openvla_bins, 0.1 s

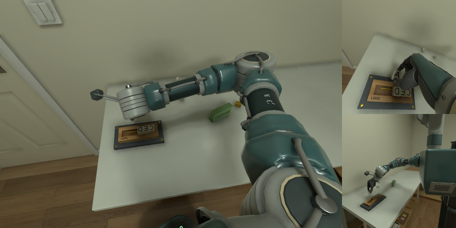R -146 0 608, -25 58 78, 11 -78 61, 12, tips 15 29 124, 15 67 125, 6 44 63, -10 42 56, -22 41 51. Base. Head -29 52. Camera 575, 0 -62 -79

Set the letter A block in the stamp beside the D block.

128 139 127 128 120 117 0 128 128 128 128 128 128 128 128 128 128 128 128 128 128 128 128 128 128 128 128
